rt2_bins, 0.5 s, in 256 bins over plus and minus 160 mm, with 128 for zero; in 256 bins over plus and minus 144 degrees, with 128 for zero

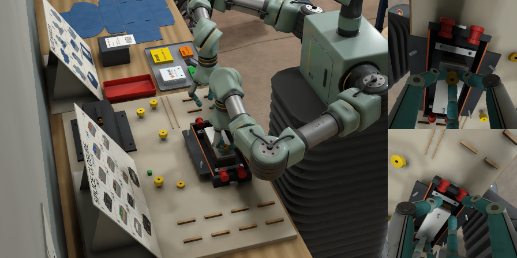R 419 -128 143, 0 0 -100, -100 0 0, 40, tips 0 -28 146, 24 14 147, -24 14 146. L 421 56 105, 0 0 -100, 75 66 0, 19, tips 0 18 146, 16 -9 146, -15 -8 146. Base. Camera 851 1388 1291, -19 -76 -62, -96 26 -2

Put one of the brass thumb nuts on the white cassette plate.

0 128 128 128 128 128 128 183 128 128 128 128 128 128 128 128 128 131 130 127 128 128 175 248 128 128 128 128 128 128 128 128 128 128 128 128
